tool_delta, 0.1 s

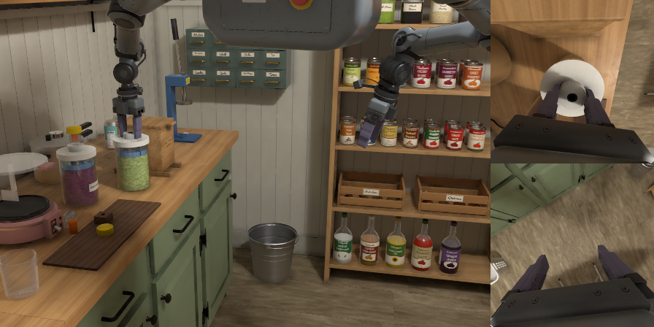R 351 415 1473, -26 96 12, 49 2 87, 94. L -389 467 1732, 0 100 0, 91 0 -41, 46. Base. Camera 657, 0 31 95, 100 1 0

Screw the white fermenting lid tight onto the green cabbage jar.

R500500500 L501500499500500534490 B500500500
